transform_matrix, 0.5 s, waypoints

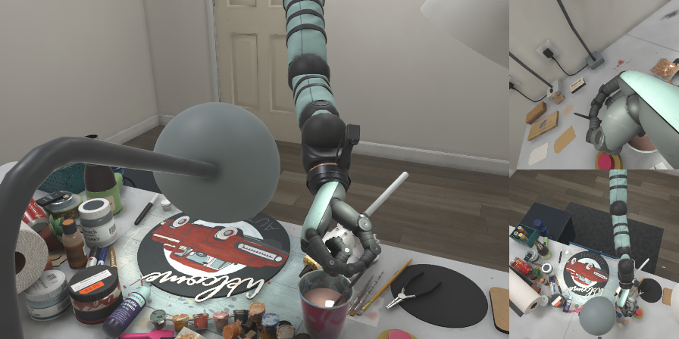R 748 362 150, 37 81 -45, 83 -51 -23, 0, tips 15 38 108, 21 50 109, 5 45 64, -12 42 58, -28 40 52. Base. Camera 1190 427 503, -81 -40 -43, -43 90 -3
matrix: 0.420 0.827 0.374 0.748 0.285 -0.511 0.811 0.362 0.861 -0.234 -0.451 0.150; gripper: 0.000; thumb: 0.015 0.038 0.108; index: 0.021 0.050 0.109; middle: 0.005 0.045 0.064; ring: -0.012 0.042 0.058; little: -0.028 0.040 0.052
base: 0.000 0.000 0.000

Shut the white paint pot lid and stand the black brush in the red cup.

matrix: 0.420 0.827 0.373 0.748 0.287 -0.511 0.810 0.362 0.861 -0.233 -0.453 0.142; thumb: 0.016 0.043 0.106; index: 0.021 0.046 0.107; little: -0.027 0.039 0.053
